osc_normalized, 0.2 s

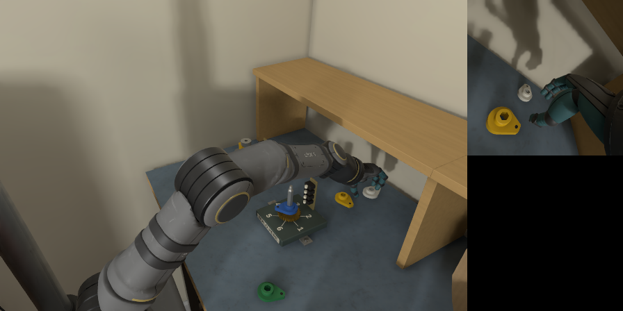R 681 79 54, 28 6 -96, 95 -14 27, 43, tips 13 11 105, 20 67 105, 5 67 106. Base. Camera 125 -338 584, 35 76 -55, 89 -44 -4

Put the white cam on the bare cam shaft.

[0.069, 0.047, -0.059, -0.073, 0.020, 0.208, -0.05, 0.000, 0.000, 0.000, 0.000, 0.000, 0.000, 0.000, 0.000, 0.000, 0.000, 0.000, 0.000]
